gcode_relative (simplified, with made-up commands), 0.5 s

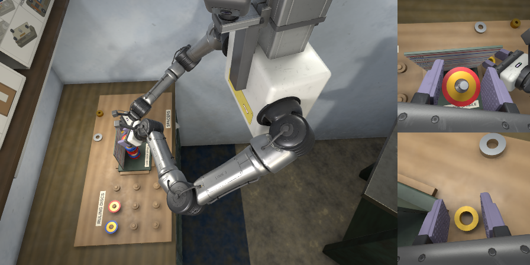R 558 -264 899, 74 21 -64, 27 -96 0, 46. L 525 -129 1058, 67 -37 -64, -49 -87 0, 53. Base. Camera 391 515 2068, -15 -49 -86, -95 30 -1

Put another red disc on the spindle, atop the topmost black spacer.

T1 G91 G1 X-0.4 Y0.9 Z-5.2
T2 G91 G1 X-0.7 Y0.2 Z-31.2 A0.0 B0.0 C0.0 S45.6
